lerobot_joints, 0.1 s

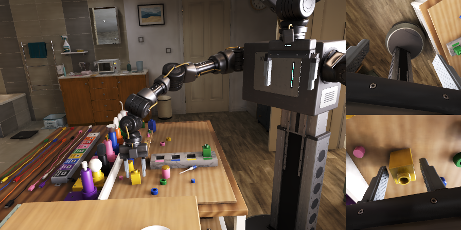R joints 86 9 -122 39 -53 27 -113, 703 -206 50, 9 18 -98, -89 45 0, 54. L joints 153 31 -118 126 -65 46 -164, 380 220 433, 0 0 -100, 23 -97 0, 110. Torso joints 763. Base. Camera 1038 647 580, -50 -81 -30, -84 54 -5
{"right_j1.pos": 85.9, "right_j2.pos": 9.5, "right_j3.pos": -122.2, "right_j4.pos": 38.7, "right_j5.pos": -53.2, "right_j6.pos": 27.2, "right_j7.pos": -112.7, "right_grip.pos": 49, "left_j1.pos": 152.9, "left_j2.pos": 31.4, "left_j3.pos": -118.5, "left_j4.pos": 126.4, "left_j5.pos": -64.6, "left_j6.pos": 46.2, "left_j7.pos": -164.5, "left_grip.pos": 100, "t1.pos": 762.7, "forward.pos": 0.0, "left.pos": 0.0, "turn_left.pos": 0.0}

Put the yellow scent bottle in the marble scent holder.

{"right_j1.pos": 85.9, "right_j2.pos": 9.4, "right_j3.pos": -122.3, "right_j4.pos": 38.6, "right_j5.pos": -53.2, "right_j6.pos": 27.3, "right_j7.pos": -112.8, "right_grip.pos": 13, "left_j1.pos": 152.8, "left_j2.pos": 31.4, "left_j3.pos": -118.5, "left_j4.pos": 126.4, "left_j5.pos": -64.6, "left_j6.pos": 46.2, "left_j7.pos": -164.5, "left_grip.pos": 100, "t1.pos": 762.7, "forward.pos": 0.1, "left.pos": 0.0, "turn_left.pos": 0.0}
